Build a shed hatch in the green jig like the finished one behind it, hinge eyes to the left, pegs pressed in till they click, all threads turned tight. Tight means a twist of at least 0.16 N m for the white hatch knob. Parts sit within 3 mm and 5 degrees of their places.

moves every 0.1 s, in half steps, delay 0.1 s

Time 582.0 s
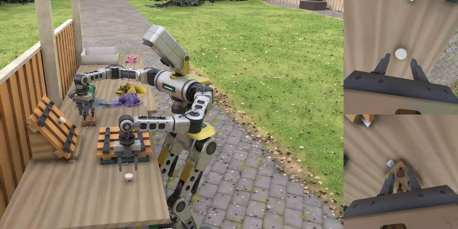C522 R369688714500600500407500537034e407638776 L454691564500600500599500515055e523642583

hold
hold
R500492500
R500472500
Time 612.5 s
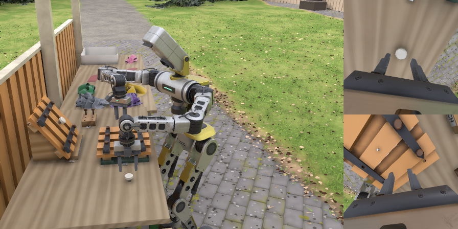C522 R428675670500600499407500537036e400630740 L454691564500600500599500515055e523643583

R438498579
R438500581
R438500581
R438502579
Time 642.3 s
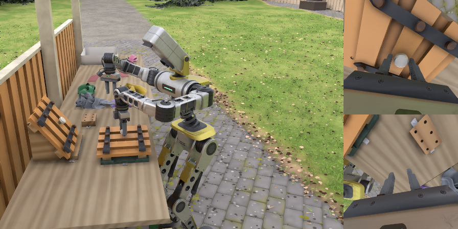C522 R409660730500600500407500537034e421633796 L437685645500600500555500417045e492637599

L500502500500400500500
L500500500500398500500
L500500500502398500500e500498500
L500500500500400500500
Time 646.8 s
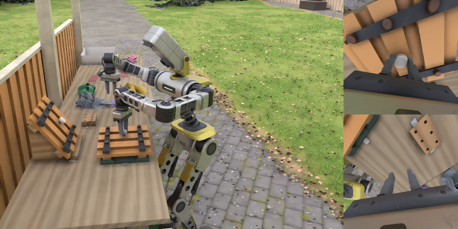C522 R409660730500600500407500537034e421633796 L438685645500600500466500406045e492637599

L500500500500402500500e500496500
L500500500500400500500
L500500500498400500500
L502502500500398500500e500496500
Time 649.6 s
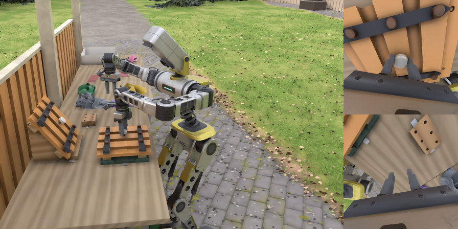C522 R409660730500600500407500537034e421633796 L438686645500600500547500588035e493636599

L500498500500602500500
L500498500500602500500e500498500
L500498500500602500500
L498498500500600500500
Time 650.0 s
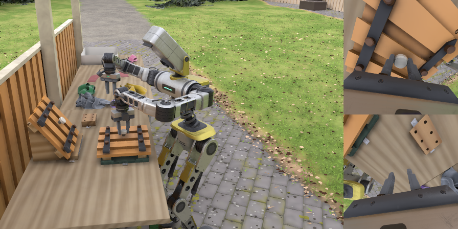C522 R409660730500600500407500537034e421633796 L438686645500600500595500530035e493636599

L498498500500600500500
L498498500500602500500e500498500
L498498500500602500500
L498498500500602500500
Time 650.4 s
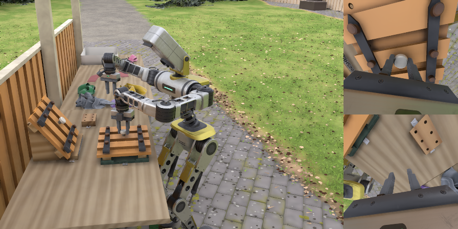C522 R409660730500600500407500537034e421633796 L438686645500600500593500464035e493637599

L498498500500600500500
L498498500500600500500e498494502
L498498500500602500500
L498498500500602500500
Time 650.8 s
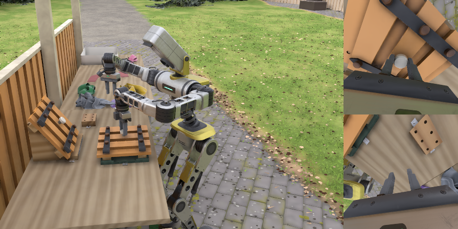C522 R409660730500600500407500537034e421634795 L438686645500600500532500405035e493637599

L498498500500602500500
L498498500500594500500
L498498500500558500500
hold
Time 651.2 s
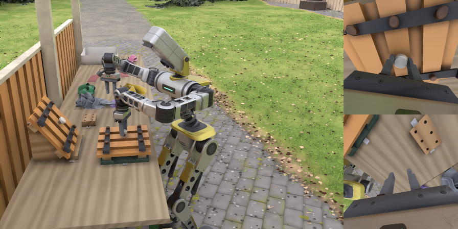C522 R409660730500600500407500537034e421634795 L438686645500600500463500407035e492638599

hold
L498496500500500500500
hold
L498498500500492500510e500490500
L498498500500456502500
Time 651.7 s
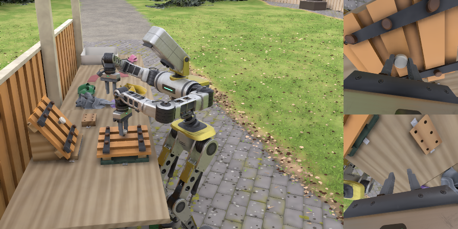C522 R409660730500600500407500537034e421633796 L438686645501600500460500408035e492637599

L498498500500418502500
L500500502500402498500
L500500500500398498500
L500500500500398500500e500496500
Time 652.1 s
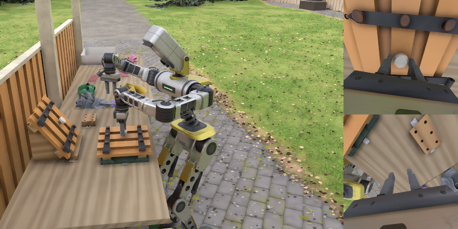C522 R409660730500600500407500537034e421633796 L437685645500600500510500400045e492637599

L502500500500400500500
L502500500500400500500
L500502500500398500500e500498500
L500500500500398500500
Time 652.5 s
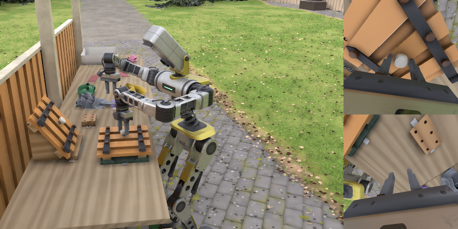C522 R409660730500600500407500537034e421633796 L438685645500600500582500443045e493636599

L500500500500400500500
L500500500500400500500e498498502
L500500500500398500500
L500498500500398500500
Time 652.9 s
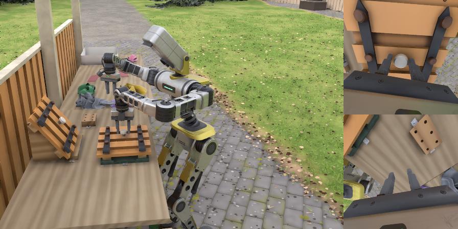C522 R409660730500600500407500537034e421634795 L438686645500600500599500517045e493636599

L500498500500400500500e500494500
L500500500500400500500
L500500500500398500500
L500502500500398500500
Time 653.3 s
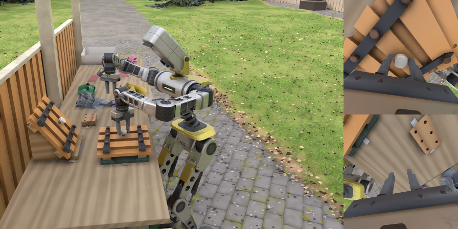C522 R409660730500600500407500537034e421633796 L438685645500600500559500581045e493636599

L500500500500400500500e500496500
L500500500500400500500
L500500500500398500500
L500500500500398500500e500496500
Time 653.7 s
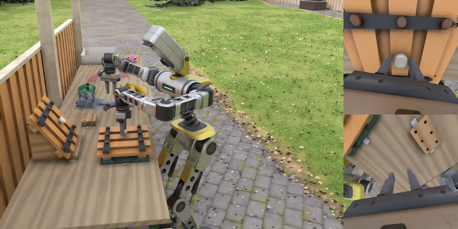C522 R409660730500600500407500537034e421633796 L438685645500600500485500599045e492636599

L500500500500414500483
L500500500500486500500
L500500502502560500500
L500500502500594500500
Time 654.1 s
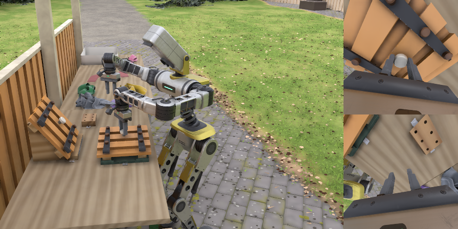C522 R409660730500600500407500537034e421633796 L438685645500600500455500589035e492635599

L500500500500602500500e503498497
L500500500502602500500
L500500500500602500500
L500500500500602500500
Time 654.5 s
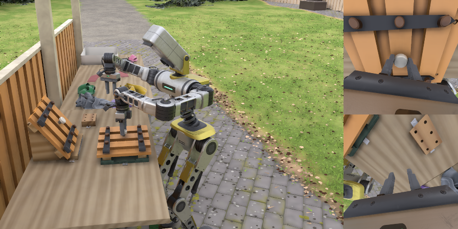C522 R409660730500600500407500537034e421632796 L438685645500600500529500596035e493636599

L500500500500600500500
Re500502500 L500500500500600500500e500498500
L500502500500602500500
L500500500500602500500
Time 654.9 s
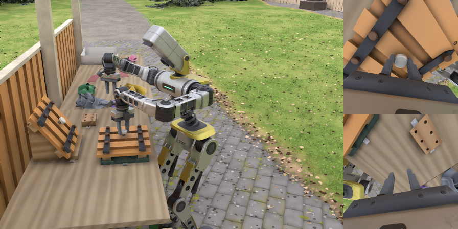C522 R409660730500600500407500537034e421633796 L438685645500600500588500548035e493636599

L500500500500602500500
L500500500500600500500
L500500500500600500500e498498502
L498502500500602500500
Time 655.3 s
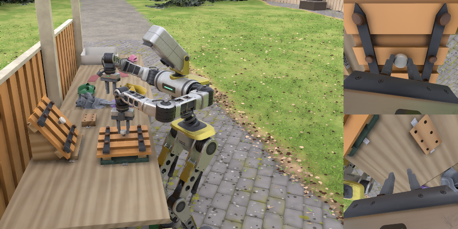C522 R409660730500600500407500537034e421633796 L438685645500600500596500473035e493637599

L498502500500602500500
L498500500500602500500e500498500
L498500500500602500500
L498500500500600500500
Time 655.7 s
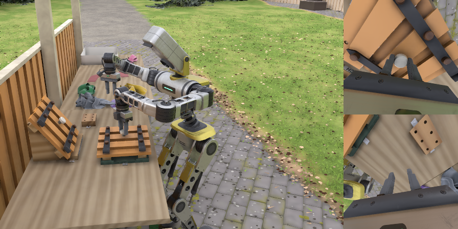C522 R409660730500600500407500537034e421633796 L438685645500600500550500413035e493637599

L498502500500600500500
L498500500500602500500
L498500500500594500500e500498500
L498500500500558500500
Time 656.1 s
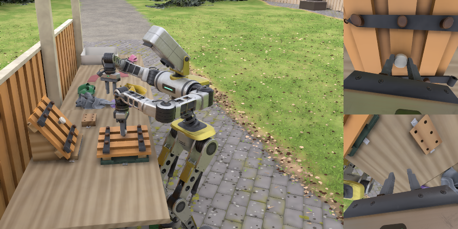C522 R409660730500600500407500537034e421633796 L438685645500600500476500403035e492637599

L498500500500520502500
hold
L498500500500500500500
hold
L498500500500492500511
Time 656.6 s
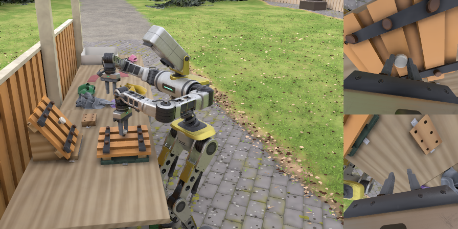C522 R409660730500600500407500537034e421633796 L438685645500600500460500409035e493637599

L498500500500458500500
L500500500500418500500
L500500500500402500500e502494500
L500500500500400500500
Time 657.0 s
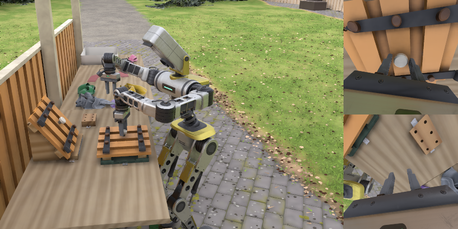C522 R409660730500600500407500537034e421633796 L438685645500600500500500400046e493637599

L500500500498398500500
L500500500500398500500
L500500500500400500500
L500502500500400500500e500496500
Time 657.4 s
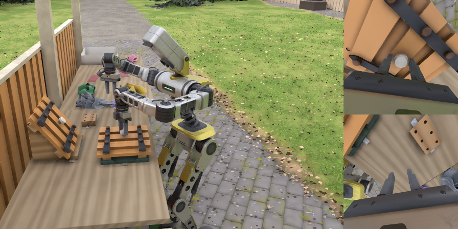C522 R409660730500600500407500537034e421633796 L438685645500600500570500429046e493637599

L500502500500398500500
L500500500500398500500
L500500500500398500500e500498500
L500500500500400500500
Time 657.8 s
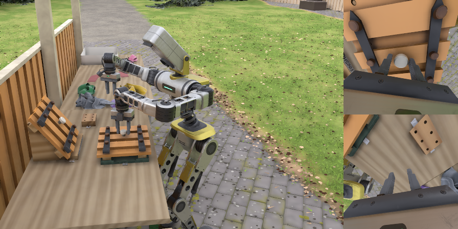C522 R409660730500600500407500537034e421633796 L437686645500600500600500498046e493636599

L500500500500400500500
Re500502500 L500500500500398500500e500494500
L500500500500398500500
L500498500500400500500
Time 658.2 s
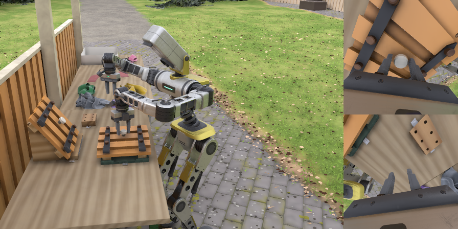C522 R409660730500600500407500537034e421633796 L437686645500600500579500561046e492636599

L500500500502400500500
L500500500502398500500e500498500
L500500500500398500500
L500500500500400500500
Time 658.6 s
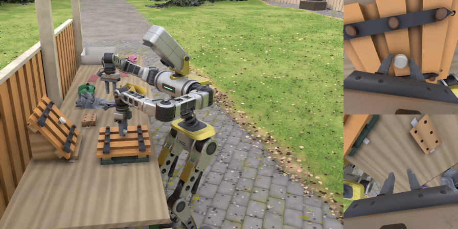C522 R409660730500600500407500537034e421632796 L437685645500600500504500600046e493635599

L500500500500400500500e502492500
L500500500500412500483
L500498500500484500500
L500498502500562500500
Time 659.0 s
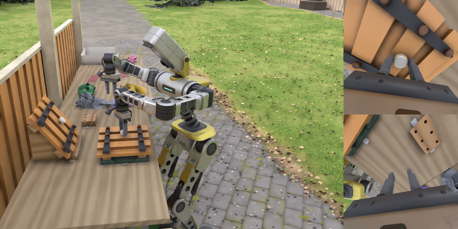C522 R409660730500600500407500537034e421634795 L438686645500600500444500583035e493635599

L500498502500596500500
L500498502500602500500
L500498500500602500500e500496500
L500498500500600500500
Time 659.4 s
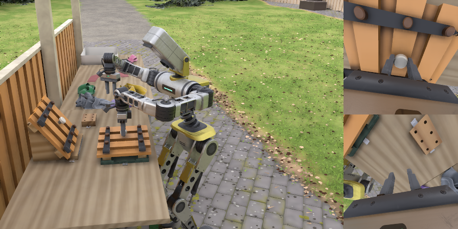C522 R409660730500600500407500537034e421634795 L438686645500600500501500600034e493636599

L500498500500600500500
L500498500500602500500
L500498500500602500500
L500498500500602500500e500496500
